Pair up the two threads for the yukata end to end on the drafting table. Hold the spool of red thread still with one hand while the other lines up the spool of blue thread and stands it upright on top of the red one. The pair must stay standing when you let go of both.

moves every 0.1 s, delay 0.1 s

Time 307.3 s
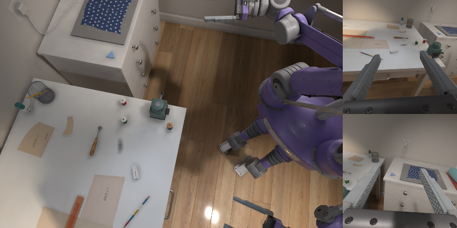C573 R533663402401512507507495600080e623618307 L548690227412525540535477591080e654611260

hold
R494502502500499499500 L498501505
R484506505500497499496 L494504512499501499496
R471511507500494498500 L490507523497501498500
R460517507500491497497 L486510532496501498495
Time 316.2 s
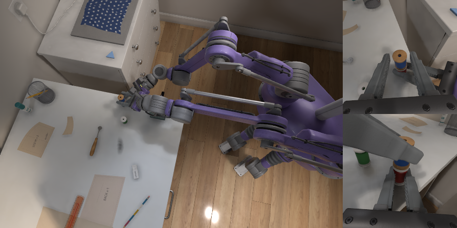C573 R441754341421534449445500584016e544658356 L442740343424556534540500592044e586682293

L502498499
L506495497
R500500500500500500531 L511490495
L517485493
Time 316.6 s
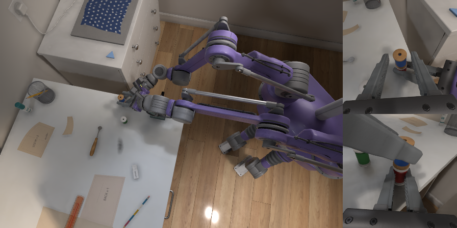C573 R441754341421534449445500584016e544658356 L444738342424556534540500592044e587675292

L522481490500500500512
L525477489
L526475488
L526474489
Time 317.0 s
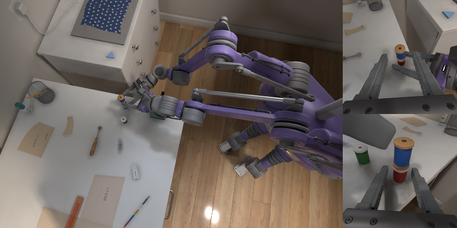C573 R441754341421534449445500584047e544658356 L455728338424555534540500592056e594656288

R503499502500500500497 L523476490
R508495506 L518480492
R515489510 L512486495
R520481513 L505494498
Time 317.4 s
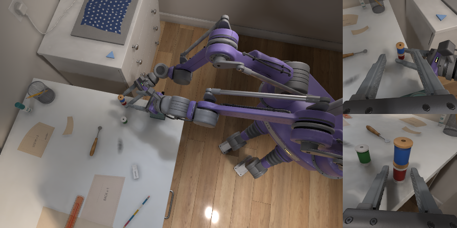C573 R444752343421534449445500584044e545655357 L463720334424556533540500592056e600645284

R521472514500500500536
R520462513
R516460510 L500500500
R511464507
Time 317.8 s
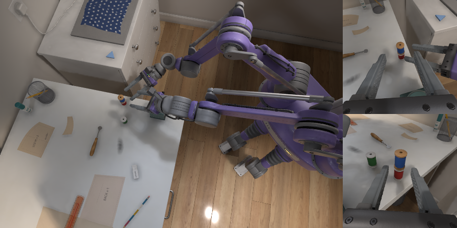C573 R452737349421534449445500584059e554641358 L463719334424556534540500592056e600644284

R505476503
R501489501
hold
hold
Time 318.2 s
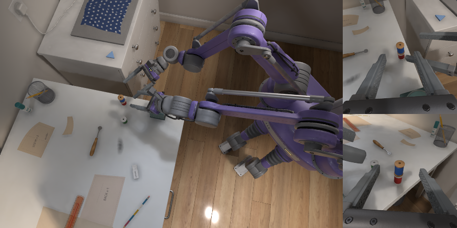C573 R454731350421534449445500584080e558637357 L463719334424556534540500592056e600644284

hold
hold
hold
hold
